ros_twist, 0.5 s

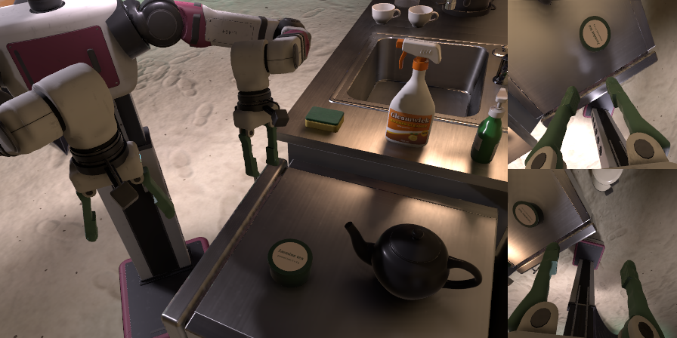R 517 73 295, 0 0 -100, 0 -100 0, 100. L 368 326 198, 28 -7 -96, 48 -86 20, 45. Camera 968 164 725, -74 17 -66, 31 95 -10

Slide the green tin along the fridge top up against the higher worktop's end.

right_twist: {linear: {x: 0.000, y: 0.000, z: 0.000}, angular: {x: 0.00, y: 0.00, z: 0.00}}
right_gripper: {position: 0.100}
left_twist: {linear: {x: 0.074, y: -0.023, z: -0.051}, angular: {x: -0.25, y: -0.12, z: 0.67}}
left_gripper: {position: 0.045}
